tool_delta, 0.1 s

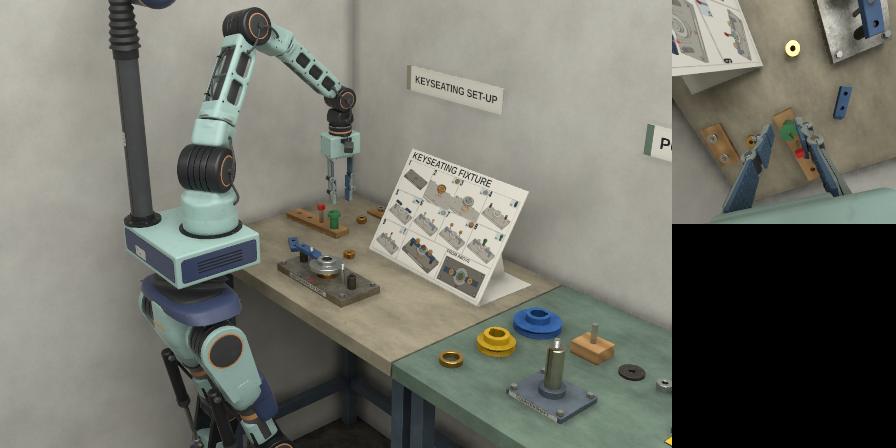R 8 859 2241, 0 100 1, -85 1 -52, 38. Base. Camera 988, 0 39 92, 100 1 0

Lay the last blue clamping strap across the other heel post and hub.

R495559506499500517514
